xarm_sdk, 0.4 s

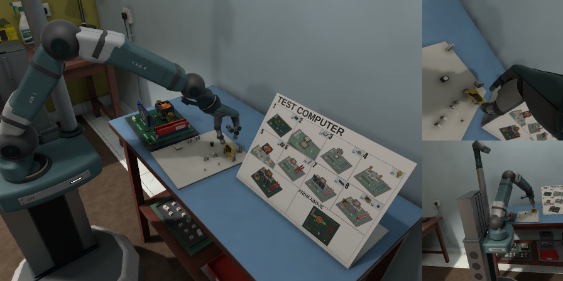R 338 573 92, 27 -4 -96, 10 99 -1, 21, tips 15 21 125, 15 71 126, 6 43 75. Base. Camera 1005 -23 735, -64 49 -59, 61 79 0
arm.set_servo_cartesian([337.8, 572.7, 91.7, -179.5, 15.6, 174.1])
arm.set_gripper_position(189)
arm.move_thumb(14.8, 20.7, 124.7)
arm.move_index(15.5, 70.6, 125.8)
arm.move_middle(5.8, 43.4, 74.8)
base.move(0.0, 0.0, 0.0)

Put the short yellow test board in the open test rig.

arm.set_servo_cartesian([339.5, 572.3, 86.1, -179.8, 15.8, 174.0])
arm.set_gripper_position(115)
arm.move_thumb(14.9, 27.3, 124.8)
arm.move_index(15.1, 64.5, 125.3)
arm.move_middle(5.8, 42.9, 75.4)
